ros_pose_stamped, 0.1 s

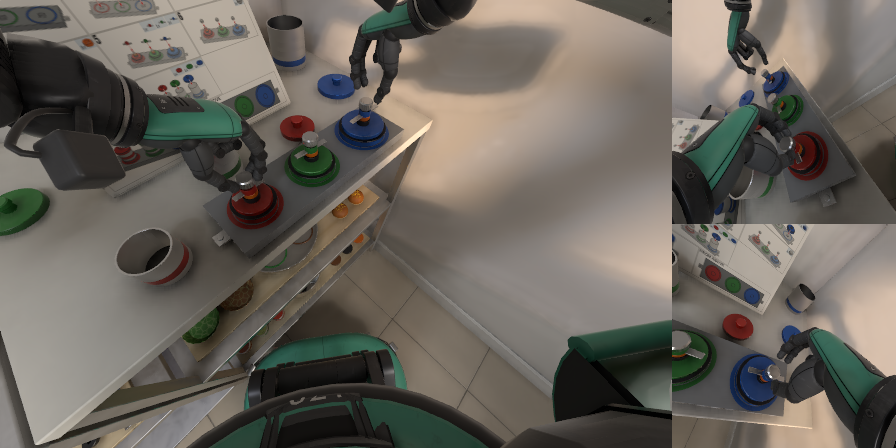R 587 -138 118, 6 3 -100, 90 43 7, 35, tips 15 22 124, 24 71 125, 7 72 125, -10 40 66, -22 39 59. L 417 85 93, 4 -6 -100, -61 79 -7, 20, tips 16 -31 123, 23 -66 125, 6 -65 124, -10 -40 63, -21 -39 57. Base. Camera 183 -11 349, 48 -10 -87, -14 -99 4
right_pose: {position: {x: 0.5872, y: -0.1384, z: 0.1181}, orientation: {x: 0.532, y: 0.846, z: 0.030, w: 0.018}}
right_gripper: {position: 0.0349}
right_thumb: {thumb_x: 0.0145, thumb_y: 0.0216, thumb_z: 0.1244}
right_index: {index_x: 0.0242, index_y: 0.0713, index_z: 0.1254}
right_middle: {middle_x: 0.0068, middle_y: 0.0716, middle_z: 0.1248}
right_ring: {ring_x: -0.0100, ring_y: 0.0401, ring_z: 0.0659}
right_little: {little_x: -0.0216, little_y: 0.0391, little_z: 0.0593}
left_pose: {position: {x: 0.4174, y: 0.0851, z: 0.0926}, orientation: {x: -0.322, y: 0.946, z: -0.033, w: 0.012}}
left_gripper: {position: 0.0197}
left_thumb: {thumb_x: 0.0159, thumb_y: -0.0310, thumb_z: 0.1232}
left_index: {index_x: 0.0235, index_y: -0.0661, index_z: 0.1245}
left_middle: {middle_x: 0.0058, middle_y: -0.0651, middle_z: 0.1240}
left_ring: {ring_x: -0.0096, ring_y: -0.0400, ring_z: 0.0632}
left_little: {little_x: -0.0211, little_y: -0.0395, little_z: 0.0569}
base: {forward: 0.0000, left: 0.0000, turn_left: 0.000}

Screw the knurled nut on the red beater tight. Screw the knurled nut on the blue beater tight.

right_pose: {position: {x: 0.5876, y: -0.1384, z: 0.1177}, orientation: {x: 0.532, y: 0.846, z: 0.030, w: 0.017}}
right_gripper: {position: 0.0352}
right_thumb: {thumb_x: 0.0146, thumb_y: 0.0217, thumb_z: 0.1244}
right_index: {index_x: 0.0246, index_y: 0.0718, index_z: 0.1254}
right_middle: {middle_x: 0.0068, middle_y: 0.0715, middle_z: 0.1248}
right_ring: {ring_x: -0.0100, ring_y: 0.0400, ring_z: 0.0659}
right_little: {little_x: -0.0214, little_y: 0.0386, little_z: 0.0589}
left_pose: {position: {x: 0.4184, y: 0.0857, z: 0.0923}, orientation: {x: -0.152, y: 0.988, z: -0.035, w: 0.006}}
left_gripper: {position: 0.0047}
left_thumb: {thumb_x: 0.0166, thumb_y: -0.0445, thumb_z: 0.1190}
left_index: {index_x: 0.0224, index_y: -0.0581, index_z: 0.1226}
left_middle: {middle_x: 0.0058, middle_y: -0.0583, middle_z: 0.1224}
left_ring: {ring_x: -0.0096, ring_y: -0.0401, ring_z: 0.0610}
left_little: {little_x: -0.0201, little_y: -0.0405, little_z: 0.0549}
base: {forward: 0.0001, left: -0.0001, turn_left: 0.000}
